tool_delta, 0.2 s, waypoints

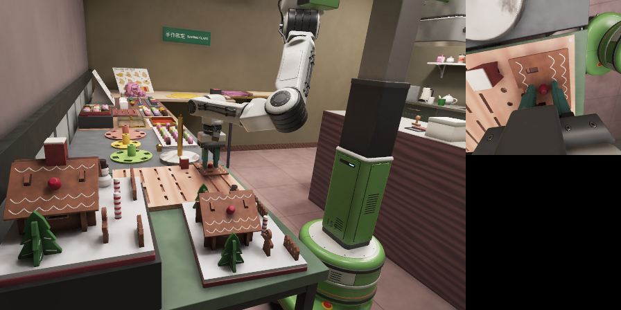R -58 375 1024, 0 100 0, 92 0 39, 32. Base. Camera 404, 2 31 95, 100 -7 0

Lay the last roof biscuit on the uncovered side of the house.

R500500499500500501487 B500500500
